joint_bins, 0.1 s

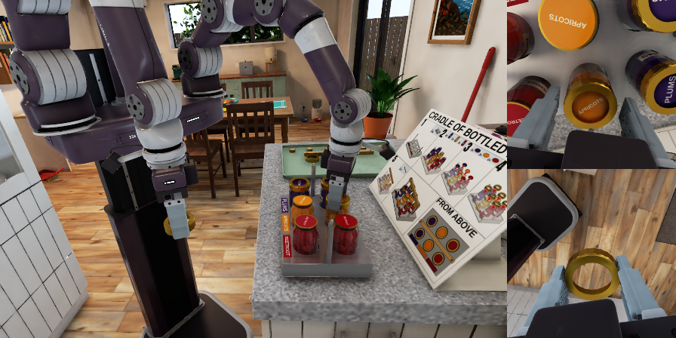R joints -11 20 34 112 0 14 -49, 357 -131 181, -1 0 -100, 86 -51 -1, 55. L joints 2 48 30 68 -3 38 -164, 507 211 121, -7 3 -100, -27 96 5, 68. Torso joints 941. Base. Camera 760 -334 480, -63 65 -43, 73 68 -6

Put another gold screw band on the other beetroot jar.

128 128 128 128 128 128 128 121 130 117 129 135 133 128 133 185 128 128 128 128
